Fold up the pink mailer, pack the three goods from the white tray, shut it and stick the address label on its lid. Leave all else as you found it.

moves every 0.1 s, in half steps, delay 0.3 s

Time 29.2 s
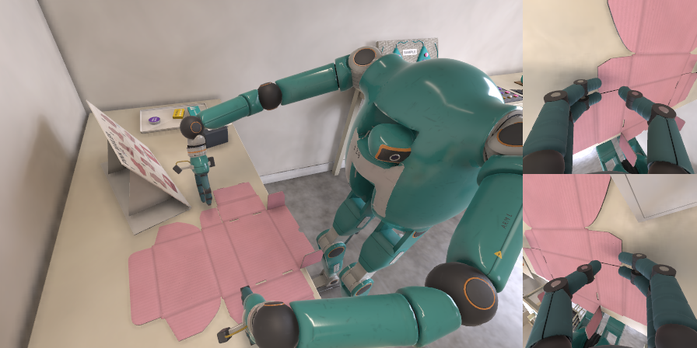C541 R464664402519588457466547582024t500479646i512520647m488520647e513604470 L503664311482588543466453582023t500521646i512480647m488480647e586604299

R499512502 L500514500m500499500
R500508500
Li500497501m500496501
Rm500502501 Li500496502
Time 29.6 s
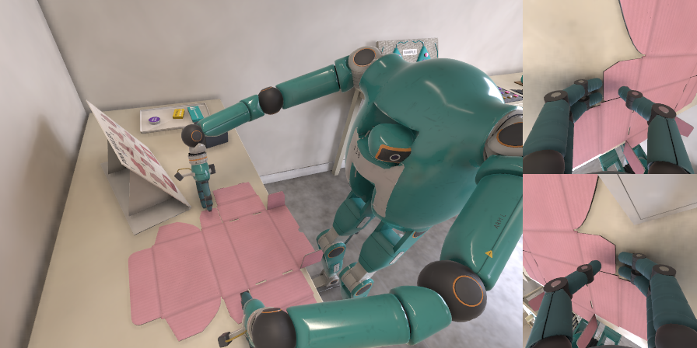C541 R464670402518588457466547581024t500479646i512519646m488519646e514606468 L502669311482588543466453582022t500521646i512482646m488482646e585606301

R501506498m500503501 Li500495502m500494502
Ri500503501 Lm500493502
R502506494i500504502 L496508507i500494503
R504504489m500504502 L495508511i500493503m500492503
R507504483i500505502m500505502e499498498 L493508517i500493503m500492503
R508504480e499498498 L492506520
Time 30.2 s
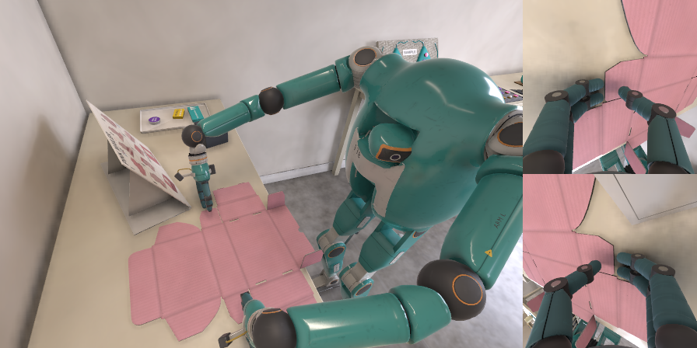C541 R464671402518589457466546582022t500479646i512518646m488518646e514606467 L503670310482589543466453582020t500521646i512483645m488484645e585606301

R507500483 L494502521i500493502m500493502
R506492487 L495498517m500493502
R506482487i500503501m500503501 L495488515502500501500
R505472489 L496478513i500499501m500498501
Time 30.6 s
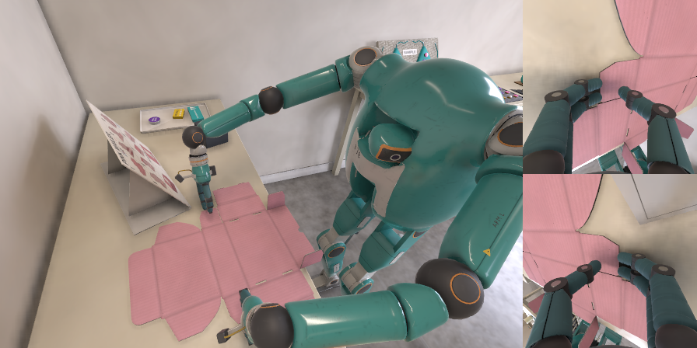C541 R465670400518589457466546582023t500479646i512519646m488519646e514605467 L501669313482589543466454582023t500521646i512481647m488481646e584606302

R504460487i500498500m500498500 L495466515i500502500m500502500
R508456481i500496499m500496499 L492456519i500505499m500504500e498478493
R513458472i500494499m500494499 L490458526i500507499m500507499
R514464467i500492498m500492498 L488464532i500510498m500509498
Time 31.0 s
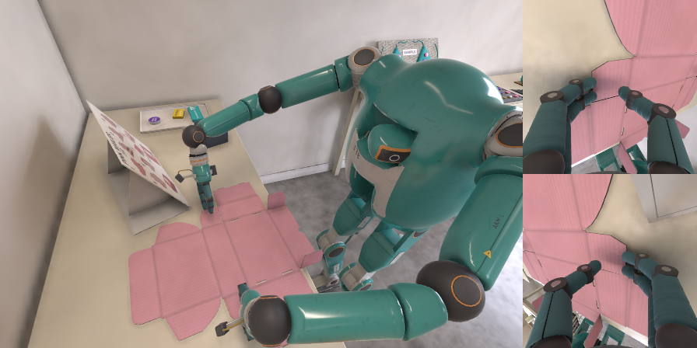C541 R465667398518589458466546582029t500479646i512525648m488525648e513605468 L501667315482589542466454582031t500521646i512472649m488473648e584606300

R518472462i500491498m500491498 L485472541i500511498m500511498
R520480456i500490498m500490498 L483478547i500513497m500512498
R522488450i500492498m500491498 L481488555i500512497m500511498
R522498450i500496499 L481498555i500509498m500508499
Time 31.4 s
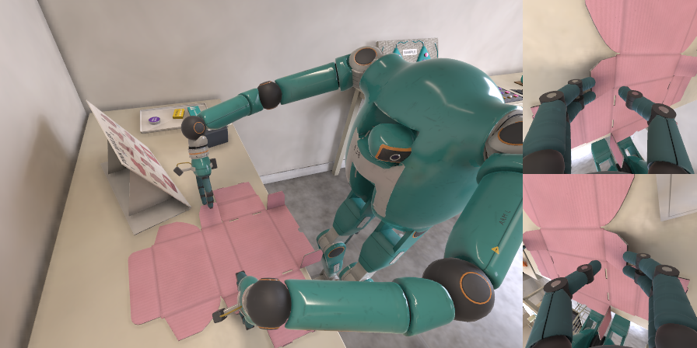C541 R467658395518589458466545582030t500479646i512526648m488526648e512601468 L499657318482589541465455582032t500521646i512472649m488472649e584601299

R520502454i500500501m500500501 L483506549i500502500
R519504458i500504502m500504502 L484506545i500497502m500496502
R519512458i500506503m500506503 L485512543500500500500i500494503m500493503
R518520462502500501500i500507503m500507503 L485520541498500499500i500492503m500491503
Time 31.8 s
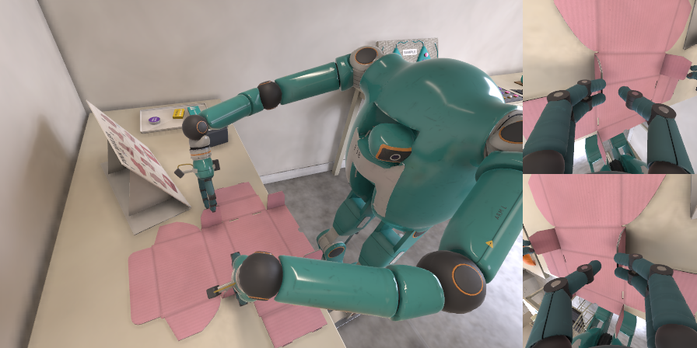C541 R470653386518589457466546582017t500479646i512513644m488513644e512600464 L495653327482589542466454582016t500521646i512488644m488488644e580600302

R516528467506500502500i500509503m500509503 L487530536495500496500i500491503m500490503
R513536472508500502500i500510503m500510503 L489538530493500496500i500490503m500489503
R510536474507500504500i500505501m500507502 L490536526492500498500i500492502m500494501
R508534480509500505500m500502500 L492534519490500497500m500499500
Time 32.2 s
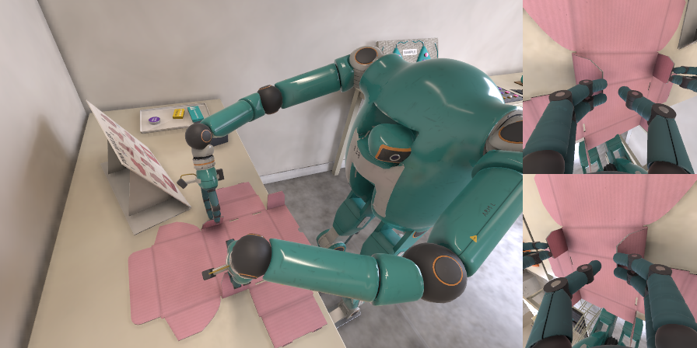C541 R474655377518589457465546582017t500479646i512513645m488513645e512601458 L492654336482589542466454582015t500521645i512488645m488488645e576601306

R507536485511500504500i500499500m500499500 L496534513491500495500
R505532491510500503500m500498499 L496530511491500495500i500498500
R504524493506500502500i500498499 L498526508492500498500
R504518495504500501500 L498520506494500498500i500499500
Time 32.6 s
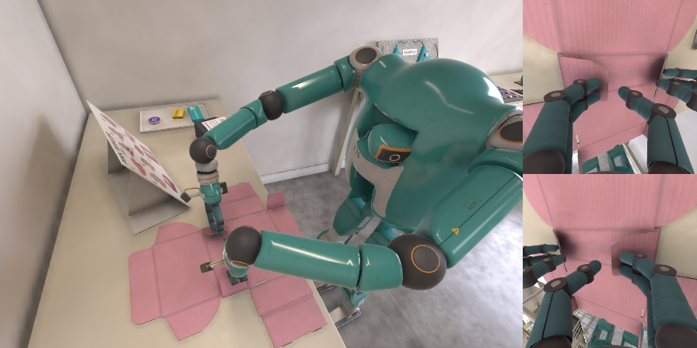C541 R476663372516592463464540584026t500479646i512522647m488522648e514602451 L490662341484592537465460585025t500521645i512479647m488479647e572603312

hold
Li500500499m500501500
Li500501500
R500502500500500500500
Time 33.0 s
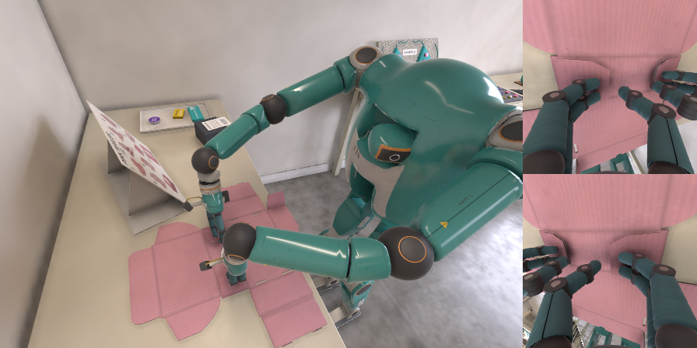C541 R477668370514594468464535586024t500479646i512520646m488520647e515603446 L489667343487594531464466587025t500521646i512478647m488479647e570603316

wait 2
Li500501500
R498498499 L499500502502500501500
R496478505494500498500e490490520 L502480499508500502500
R494452513489500496500 L505454489513500504500e517486464
R490430526485500493500 L510430474517500507500e525478451
R486422538484500491500 L516422461517500507500
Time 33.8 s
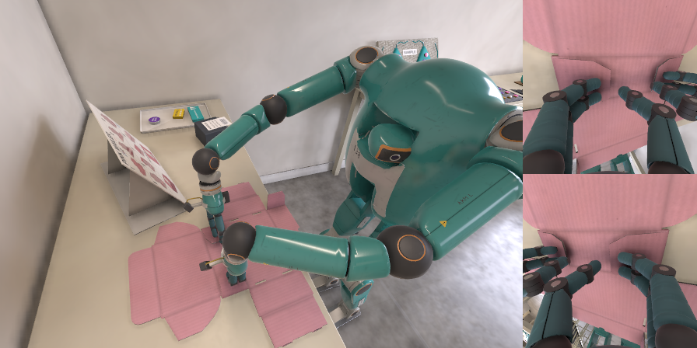C541 R477668370514594468463535586024t500479646i512519646m488520646e515603446 L489667342487594531464466587024t500521646i512480646m488480647e570603316

R480432559487500494500 L530432444511500504500
R481456576 L541456435
R491482589 L556480434502500501500
R502500595 L569500433
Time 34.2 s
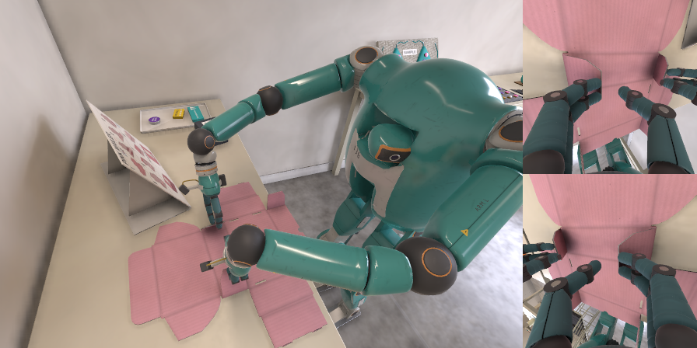C541 R475654375517589459465545582024t500479646i512519646m488520646e512599457 L491653338482590541466456583024t500521646i512480646m488480647e575599307

R510514597 L576514437
R512518596 L576518442
R515526595e524504585 L577524446
R515530593e527502582 L577530446
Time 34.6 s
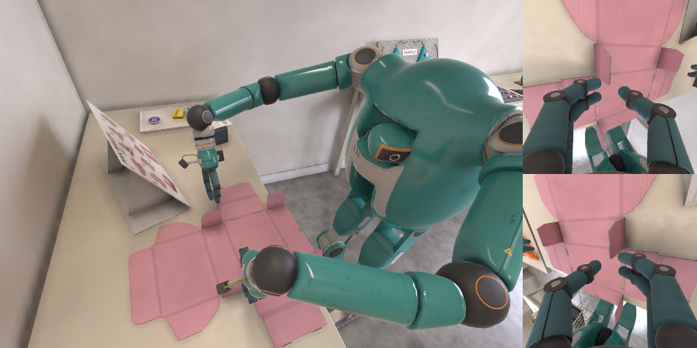C541 R473648393518588457466547581024t500479646i512519646m488520646e512599475 L503648323481589543466454582023t500521646i512480646m488480647e588599295

R516532591 L577532446e575500468
R515532588 L575532448e571496474
R513524575 L564526455
R511520560 L550522467
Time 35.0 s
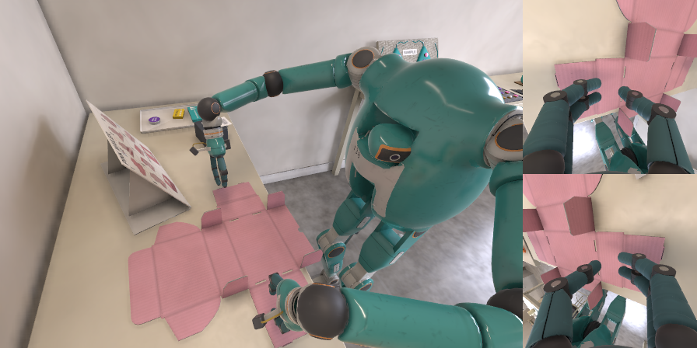C541 R476653414518588457466547581024t500479646i512519646m488520646e517600494 L520652311481589542466454582023t500521646i512480646m488480647e605601285

R505514531 L526514483
R499504510
hold
R500502500
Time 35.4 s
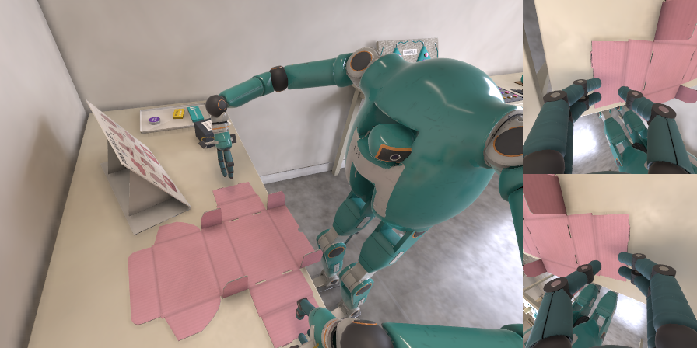C541 R479658431518588457466547581024t500479646i512519646m488520646e523601506 L534658302481589543466454582023t500521646i512480646m488480647e619600281

L500500500
hold
R500510500 L500510500
R501526498 L499526502
R501538498 L499538504
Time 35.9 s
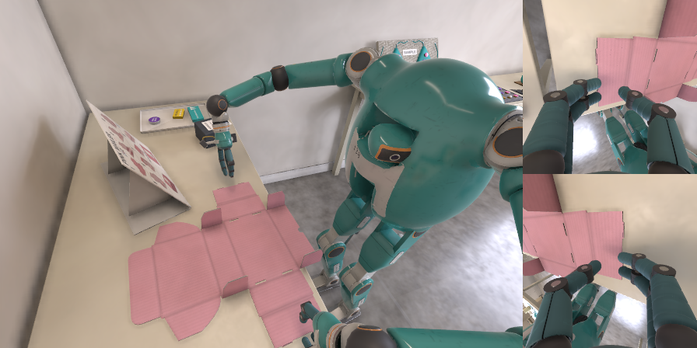C541 R479659432519588457465547581024t500479646i512519646m488520646e524601507 L535658301482589543466454582023t500521646i512480646m488480647e620600281

R501542498 L499542502
R501538496 L499540504
R501530496 L499530504
R502520492 L498518506
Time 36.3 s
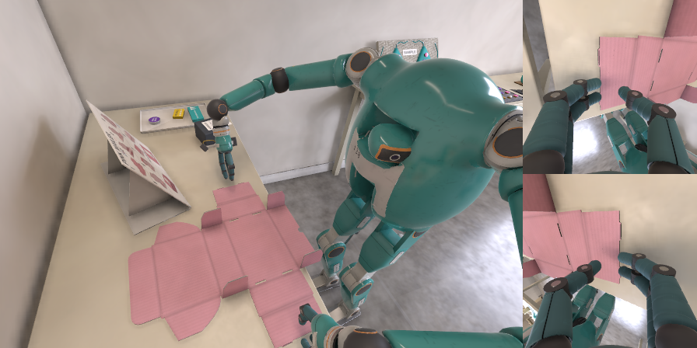C541 R480664432519588457466547581024t500479646i512519646m488520646e524603506 L535663301482589543466454582023t500521646i512480646m488480647e619603282

R505510489 L494510513
R507504485 L494508519
R508504481i500501501 L494506519i500499501m500497501
R507500483i500502501 L495502517i500498501
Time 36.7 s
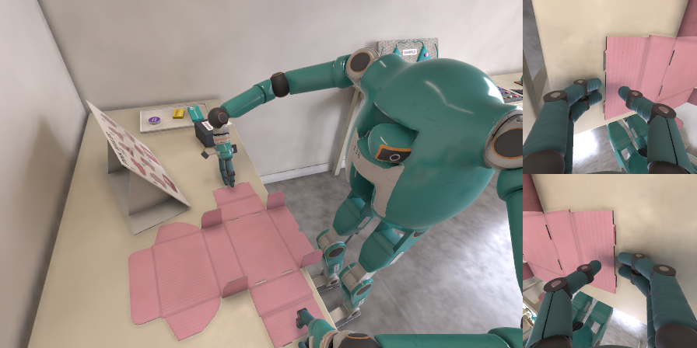C541 R480670431519588457465547581023t500479646i512519646m488519646e524606504 L535669302482589543466454582023t500521646i512480646m488481646e618606283

R505494489m500502501 L496496513m500496501
R505486489498500499500 L496488511
R505478491 L497480510i500500501
R505472491m500497500 L495472509i500502500
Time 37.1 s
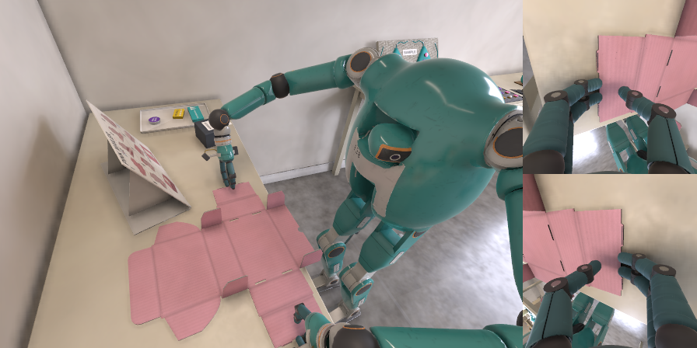C541 R481670429518589457465546582024t500479646i512520646m488520646e524607503 L534669305482589542466454582023t500521646i512481646m488481646e617606284

R505468489i500496499 L495468511m500503500
R507466485i500495499m500495499 L493466517i500506499m500504499
R509464478i500494499m500493498 L491464522m500506499
R512462468i500493499 L488462532i500509498m500508498
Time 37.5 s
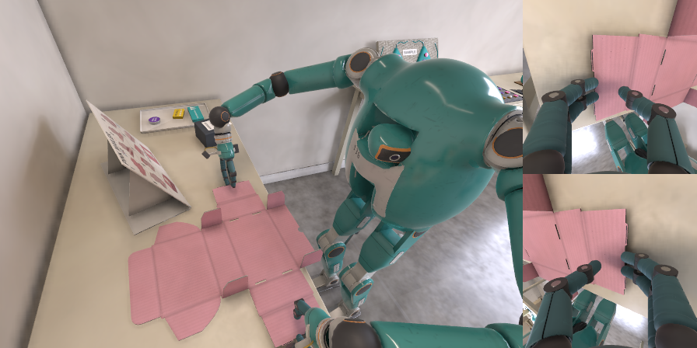C541 R481666428518589457466546582028t500479646i512524648m488524648e524605504 L533666306482589542466454582028t500521646i512475648m488476648e617605283

R517464459i500492498m500491498 L483464541i500510498m500509498
R521470452i500491498m500490498 L480470550i500511497m500510497
R523480446i500491498m500491498 L479480556i500511497m500510498
R523492444m500494499 L478492558i500508498
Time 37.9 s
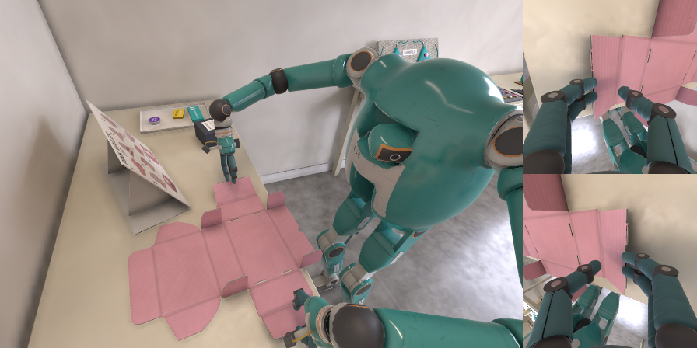C541 R483659425518589458466546582029t500479646i512524648m488525648e522602504 L532658309482589541465455582029t500521646i512474648m488474648e617602282

R523498446 L479498556
R522504448i500502501m500501501e489504474 L480504552i500500501m500498501e474506511
R521512452502500501500i500504502m500503502 L481512549i500498502m500496502
R520520456504500501500i500505502m500505502 L485522543498500499500i500496502m500495502
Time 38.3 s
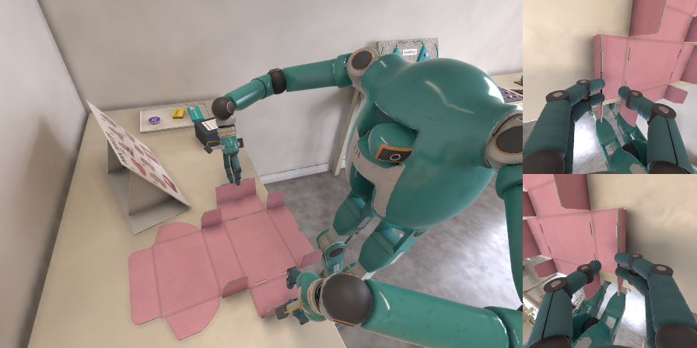C541 R487653415518589457466546582018t500479646i512514645m488514645e520602500 L528652318482589542466454582017t500521646i512486644m488486644e612601283

R515528465504500501500i500506502m500506502 L486530538497500497500i500495502m500494502
R513534472506500502500i500507502m500507502 L489532528495500496500i500494502m500493502
R508536481508500502500i500508502m500508502 L492534520493500496500i500493502m500492503
R502522492i500508502m500507502 L498524508494500498500i500492502m500492502
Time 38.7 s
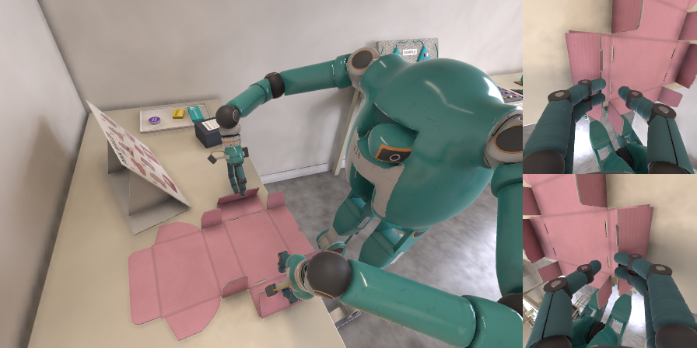C541 R491655404518589458465545582018t500479646i512514645m488514645e518603493 L523655329482589542466455582017t500521646i512487645m488486645e606603286

R496498505498500499500 L502500492499500502500i500493501m500497500
R490482526494502498500i500504501m500503500 L512482474506500502500i500495501
R483472541490500497500i500502500 L517472459510500503500m500501500
R481478549494500498500i500498499m500501500 L520478450i500498500
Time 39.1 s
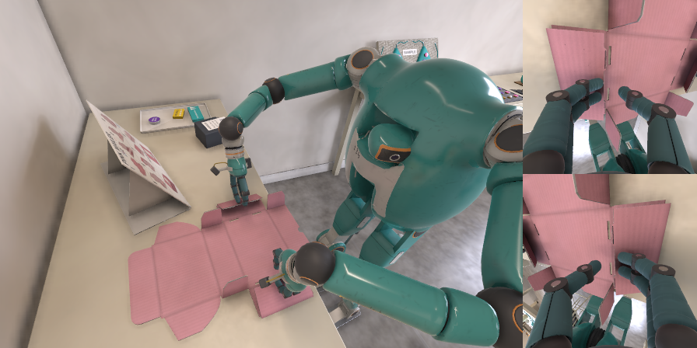C541 R493661400517591462464542584024t500479646i512520647m488520647e517606489 L521661333484591538465459584023t500521646i512481647m488480647e602606289

R478494550504500501500i500497499 L520494450498500499500
R482510545511500504500i500497499m500498500 L518510455489500495500i500502499m500501500
R484520537515500507500 L516520463483500493500i500503500
R487524528517500507500m500497499 L511524470483500493500i500503500
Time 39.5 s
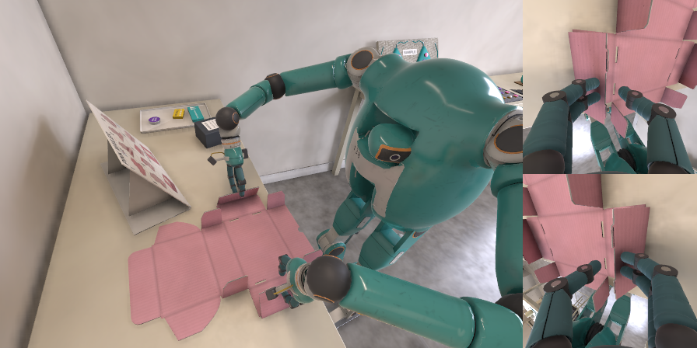C541 R490656408517589458466546582027t500479646i512523647m488523647e519604496 L525656325482589542466455582026t500521646i512477647m488479647e608604286

R489522522515500507500 L508522480485500493500
R494514513511500504500 L506514487489500496500
R498508506
R499502502 L501502498
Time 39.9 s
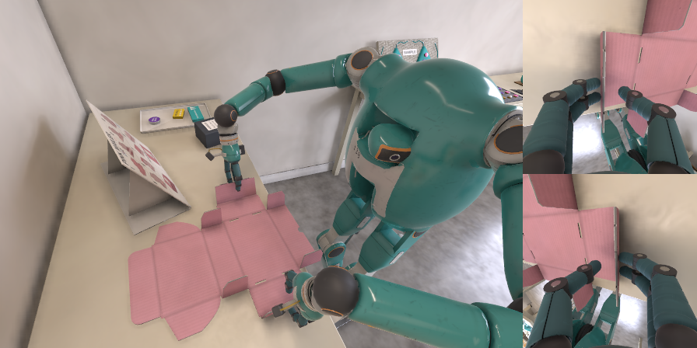C541 R486660417514593467464536586025t500479646i512521646m488521647e519602498 L529659317486594533464465586024t500521646i512479647m488480647e609602284

hold
R500500500
hold
Rt500504500i500496500m500496500 Lt500496500i500505500m500505500
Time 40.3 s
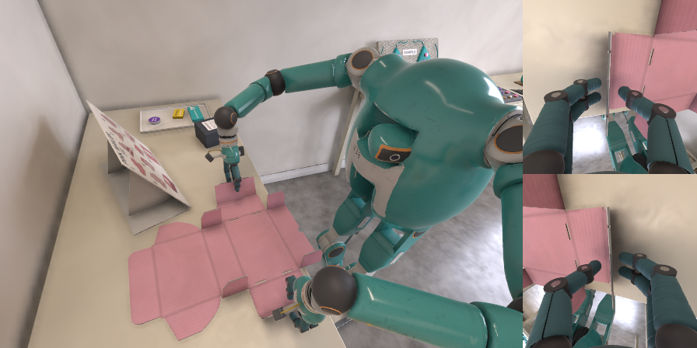C541 R485662419512595472463531588024t500479646i512520646m488520646e519602497 L529661315488595528463470588024t500521646i512480647m488480647e609601284

Rt500505500 Lt500495500i500506500m500506500
Rt500505500i500496500m500496500 Lt500495500i500506500m500506500
Rt500505500i500495500m500496500 Lt500495500i500506500m500506500
Rt500505500m500496500 Lt500495500i500506500m500506500
Rt500505500i500495500m500496500 Lt500495500i500506500m500506500
Rt500505500i500495500m500496500 Lt500495500i500506500m500506500
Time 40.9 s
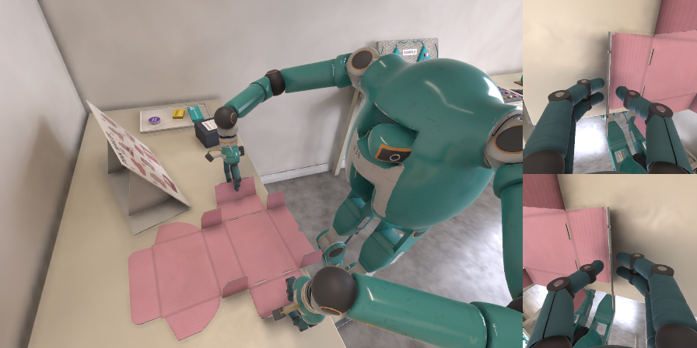C541 R485662419512595472463531588017t500483646i512517646m488517646e519601497 L529661315488595528463470588015t500517646i512485647m488485647e609601284

Rt500505500i500495500m500496500 Lt500495500i500506499m500506499
Rt500505500i500495500m500495500 Lt500495500
Rt500504500i500495500m500495500 Lt500497498
Rt500501500i500499500m500499500 Lt500492496i500507497m500507497
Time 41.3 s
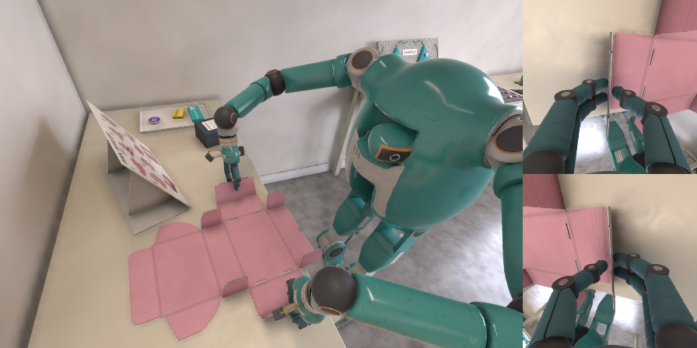C541 R485662419512595472463531588006t500489646i512512647m488512646e519601497 L529661315488595528463469588003t500511646i512491647m488491647e609601284

Rt500506497i500496498m500496498 Lt500487493i500512495m500511495
Rt500512494i500492496m500493496 Lt500485492i500512494m500512494
Rt500515492i500488495m500489495 Li500512494
R501498498i500489495 L499498502
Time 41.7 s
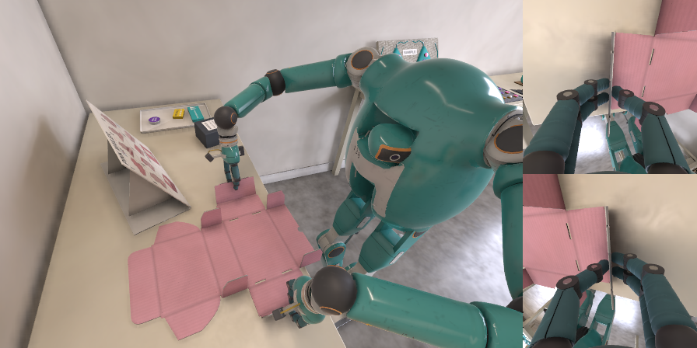C541 R485662419512595472463531588000t500492646i512509647m488509647e519601497 L529661315488595528463469588000t500509646i512493647m488493647e609601284

R502492494505500504500t500514493i500488495 L498488506493500496500t500486493m500511495
R505484491511500505500 L495478511487500494500
R507474485515500507500 L490466520483500495500
R509466478517500507500 L487458528481500492500
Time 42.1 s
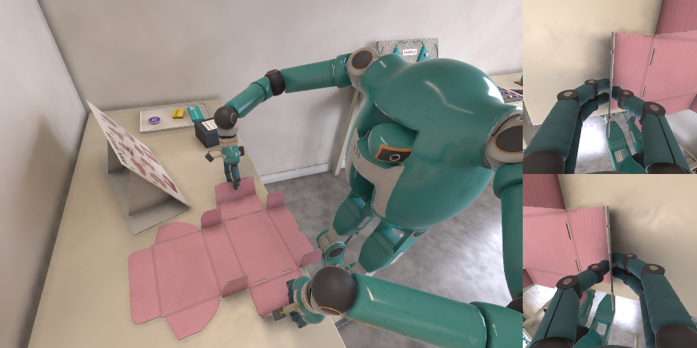C541 R485662419512595472463531588000t500494645i512508646m488509646e519601497 L529661315488595528463470588000t500508645i512494647m488494646e609601284

R513460472513500504500 L483452535487500494500
R516460469510500503500 L483452543493500496500
R515462465506500502500 L481456549e458478514
R516464461504498501500 L480462552
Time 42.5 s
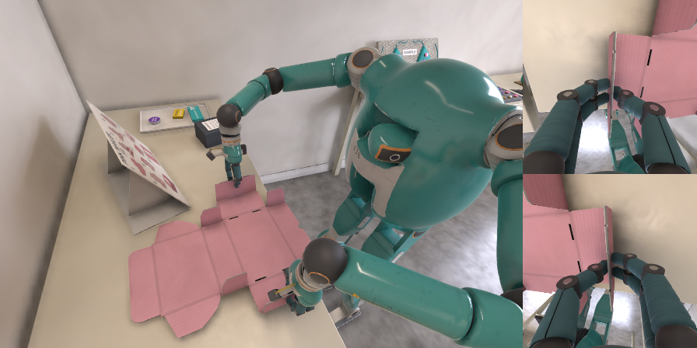C541 R486656416507598482462520590000t500493645i512508647m488509646e516598493 L528654318493598516462482591000t500509645i512493647m488494646e602597286

R520466456 L480472550
R520470454 L483478541
R517478459 L491490522500500500500
R514484469e494490477
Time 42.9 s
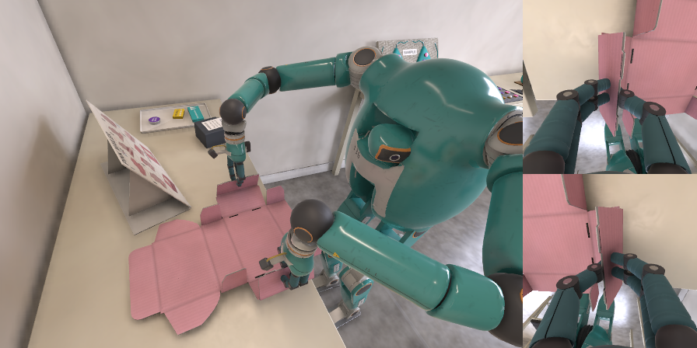C541 R489649410506599487462514591000t500492646i512509646m488509646e512595485 L524646326495599512461487591000t500510646i512493646m488494646e593593289

R507492483t500516491i500489495
hold
hold
hold
